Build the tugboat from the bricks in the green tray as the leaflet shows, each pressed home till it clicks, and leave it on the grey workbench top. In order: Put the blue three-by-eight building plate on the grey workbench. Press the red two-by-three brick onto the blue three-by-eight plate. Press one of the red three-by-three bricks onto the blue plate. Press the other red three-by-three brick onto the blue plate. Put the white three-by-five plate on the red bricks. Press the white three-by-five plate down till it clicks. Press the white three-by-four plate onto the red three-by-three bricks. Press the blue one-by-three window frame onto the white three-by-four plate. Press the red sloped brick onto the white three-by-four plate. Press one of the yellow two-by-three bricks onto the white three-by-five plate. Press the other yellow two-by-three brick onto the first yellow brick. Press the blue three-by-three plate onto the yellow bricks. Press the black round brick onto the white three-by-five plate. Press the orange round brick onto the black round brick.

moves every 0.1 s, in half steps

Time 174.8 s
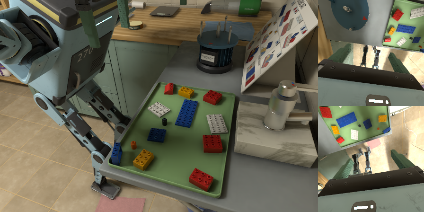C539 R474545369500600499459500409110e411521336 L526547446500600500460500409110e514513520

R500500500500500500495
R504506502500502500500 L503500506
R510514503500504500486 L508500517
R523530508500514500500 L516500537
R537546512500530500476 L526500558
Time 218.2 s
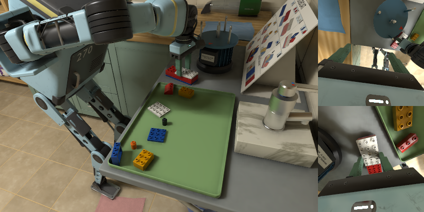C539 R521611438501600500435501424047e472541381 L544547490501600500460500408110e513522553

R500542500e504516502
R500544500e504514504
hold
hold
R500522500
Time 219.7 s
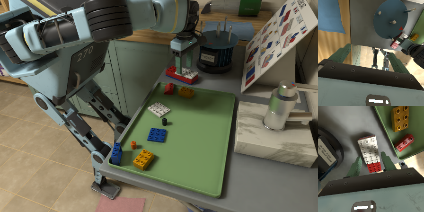C539 R522607438501600500435500424057e471539381 L545547490500600500460500408110e513522553

R515496488
R509502491
hold
hold
R500500500500500500466
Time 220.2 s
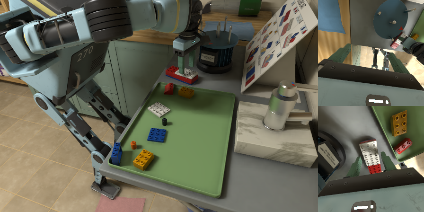C539 R524607436500600500435500424057e471540381 L545547490500600500460500408110e513522553

hold
hold
hold
hold
hold
R500502500
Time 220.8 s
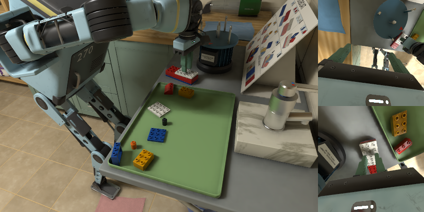C539 R524607436500600500435500424023e471540381 L545547490500600500460500408110e513522553

R500506500
R500512502
R500516502
R500516500
R500516498e502504502
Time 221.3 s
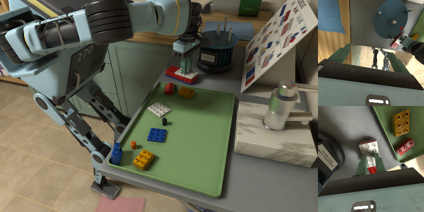C539 R524609436501600500435500424023e472541381 L545547490500600500460500408110e513522553

R500522498e502502504
R500530500e504510504
R500536500
R500540498
R500544498
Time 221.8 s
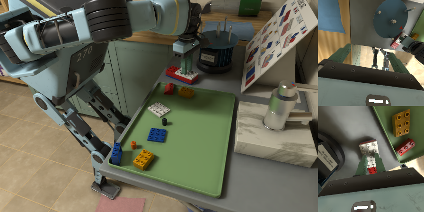C539 R524609436501600500435501424022e472540382 L544547490501600500460500408110e513523553

R500544500
hold
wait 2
R500532500
R498518498500500502504
R497496494
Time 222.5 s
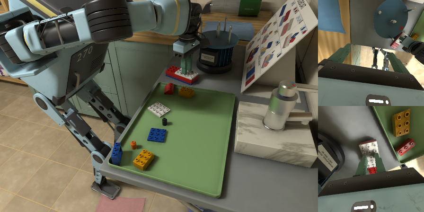C539 R524609436501600500435500424025e472541382 L545548490500600500460500408110e513523553

R493474487500500502511
R480460462502502500500
R465464435500504500510e463468435
R457480414500506500500e454472422
R454492406500506500510e447484415
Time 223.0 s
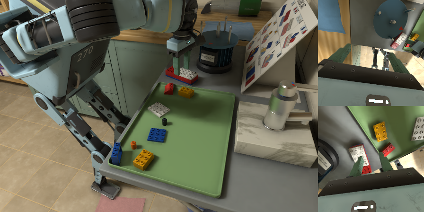C539 R517602423501600500434500425046e464535369 L545547490501600500460500409110e513522553

R452502403500506502500e443494415
R450506403500508502505
R450510405500508502500
R452514406500506500500
R457520418500506500500e440512442
